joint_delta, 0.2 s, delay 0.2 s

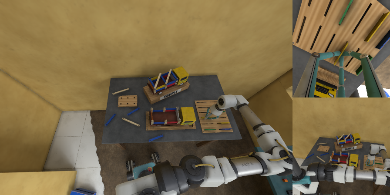R joints 77 104 -88 96 -88 75 5, 329 -606 826, 0 0 -100, -97 23 0, 1, tips 0 -9 199, 4 4 199, -5 4 199. Torso joints 302. Base. Camera 103 -30 1811, 48 -12 -87, -26 -97 -1

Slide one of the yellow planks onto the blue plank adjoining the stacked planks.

R526512593522508617515499t500511496i489492494m512492495 B500500500
